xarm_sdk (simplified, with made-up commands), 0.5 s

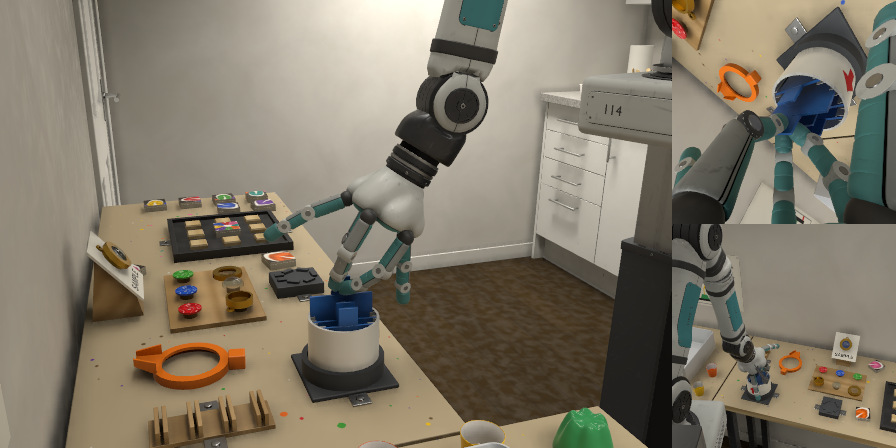R 531 -145 127, 49 -19 -85, 35 94 0, 3, tips 0 -7 146, 104 -34 137, 7 9 147, -6 8 148, -97 -32 141. Base. Camera 919 472 437, -50 -81 -31, -85 53 -1
arm.set_servo_cartesian([531.2, -145.5, 127.2, -179.9, 31.9, 159.5])
arm.set_gripper_position(15)
arm.move_thumb(0.0, -7.1, 146.2)
arm.move_index(103.9, -34.0, 137.0)
arm.move_middle(6.6, 8.7, 146.8)
arm.move_ring(-6.3, 8.1, 147.5)
arm.move_little(-97.4, -32.0, 141.0)
base.move(0.0, 0.0, 0.0)

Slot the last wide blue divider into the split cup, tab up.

arm.set_servo_cartesian([530.7, -145.6, 116.1, -179.9, 31.9, 159.5])
arm.set_gripper_position(0)
arm.move_thumb(0.0, -3.4, 143.9)
arm.move_index(104.1, -34.2, 136.8)
arm.move_middle(2.9, 4.9, 144.3)
arm.move_ring(-1.2, 2.2, 143.5)
arm.move_little(-97.3, -32.0, 141.0)
base.move(-0.1, 0.2, 0.0)
